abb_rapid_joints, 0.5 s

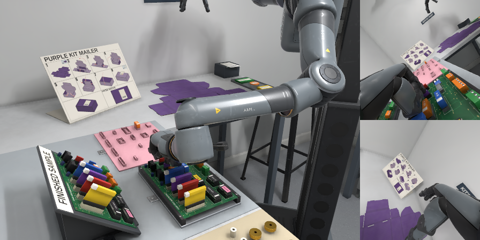R joints 49 74 -17 116 -110 93 -136, 505 -199 1239, 0 0 -100, 100 0 0, 96, tips 17 -13 122, 29 106 123, 6 107 125, -18 107 121. L joints -13 49 28 73 110 -80 -85, 397 550 905, 28 -30 -91, -66 63 -41, 0, tips 23 -43 81, 24 -48 124, 6 -44 75, -13 -40 67. Torso joints 755. Base. Camera 159 1225 1342, 26 -88 -41, -96 -28 0
T_ROB_R: MoveAbsJ [49.2,74.0,-17.5,116.4,-109.7,93.0,-136.2], vmax, fine, tool0;
T_ROB_R: g_MoveTo 96.0;
T_ROB_R: Set_thumb [16.8,-12.7,121.9];
T_ROB_R: Set_index [29.1,106.0,123.5];
T_ROB_R: Set_middle [5.6,107.0,124.6];
T_ROB_R: Set_ring [-18.0,106.8,121.1];
T_ROB_L: MoveAbsJ [-12.7,49.4,27.9,72.8,110.3,-80.1,-85.3], vmax, fine, tool0;
T_ROB_L: g_MoveTo 0.0;
T_ROB_L: Set_thumb [23.5,-43.4,80.8];
T_ROB_L: Set_index [23.5,-47.9,124.0];
T_ROB_L: Set_middle [5.6,-43.9,75.2];
T_ROB_L: Set_ring [-13.1,-39.9,66.9];
Set_torso [755.1];
Set_base [0.0,0.0,0.0];

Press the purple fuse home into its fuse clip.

T_ROB_R: MoveAbsJ [49.3,74.0,-17.4,116.3,-109.6,93.1,-136.3], vmax, fine, tool0;
T_ROB_L: MoveAbsJ [-14.0,49.5,28.6,75.2,110.2,-79.8,-83.6], vmax, fine, tool0;
T_ROB_L: Set_thumb [23.5,-44.1,80.8];
T_ROB_L: Set_index [23.5,-48.3,124.1];
T_ROB_L: Set_middle [5.6,-44.2,75.4];
T_ROB_L: Set_ring [-13.0,-39.2,67.6];
